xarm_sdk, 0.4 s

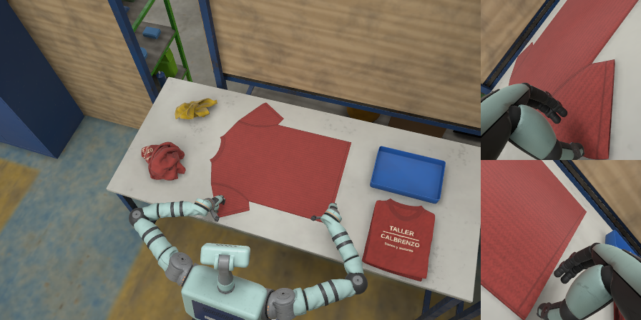R 615 -307 895, -1 1 -100, 100 -1 -1, 39, tips 13 13 104, 18 65 106, 4 65 105. L 487 220 899, 0 0 -100, -99 17 0, 39, tips 13 -14 104, 18 -65 105, 4 -65 105. Base. Camera -256 -359 2877, 45 25 -86, 34 -93 -9
right.set_servo_cartesian([615.1, -306.9, 894.7, -179.7, -0.7, 89.2])
right.set_gripper_position(412)
right.move_thumb(12.7, 13.4, 104.5)
right.move_index(17.6, 64.8, 105.8)
right.move_middle(3.7, 65.4, 105.3)
left.set_servo_cartesian([486.5, 219.5, 898.6, -179.9, 0.1, -99.9])
left.set_gripper_position(406)
left.move_thumb(12.6, -13.9, 104.2)
left.move_index(17.7, -65.0, 105.0)
left.move_middle(3.7, -65.1, 105.0)
base.move(0.0, 0.0, 0.0)

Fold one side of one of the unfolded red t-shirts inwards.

right.set_servo_cartesian([617.3, -297.1, 896.0, -180.0, -0.2, 89.6])
right.set_gripper_position(408)
right.move_thumb(12.7, 13.6, 103.7)
right.move_index(17.6, 64.7, 105.8)
right.move_middle(3.7, 65.2, 104.5)
left.set_servo_cartesian([485.6, 219.5, 898.3, -179.9, 0.1, -99.9])
left.set_gripper_position(409)
left.move_thumb(13.1, -13.4, 104.1)
left.move_index(17.7, -65.2, 105.0)
left.move_middle(3.7, -64.9, 104.6)
base.move(-0.2, 0.0, 0.0)
